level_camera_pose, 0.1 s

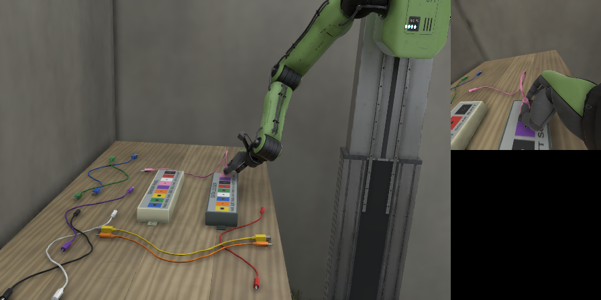R 19 488 1468, -70 70 13, 18 -1 98, 3, tips 19 34 106, 18 58 107, 7 46 63, -10 43 56. Base. Camera 543, 1 27 96, 100 -4 0
R505622617430570513518499598003t500500500i500500500m500500500r500500500 B500500500

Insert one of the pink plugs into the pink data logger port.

R504623617430570514519499598001t502523485i505480485m500500499r500501500
